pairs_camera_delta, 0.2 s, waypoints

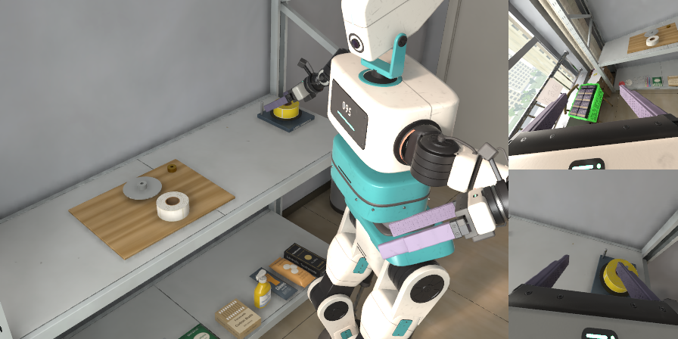R 86 -251 2234, -65 24 72, 58 -46 67, 116. L 237 118 1039, -86 35 37, 34 -16 93, 128. Base. Camera 1904, 0 -83 -56

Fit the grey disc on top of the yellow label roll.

R: position x=-39 y=+17 z=-36 rotation rx=-0.1 ry=-4.0 rz=-2.7 | L: position x=+0 y=+0 z=+0 | base forward=+0 left=+0 turn_left=+0.0
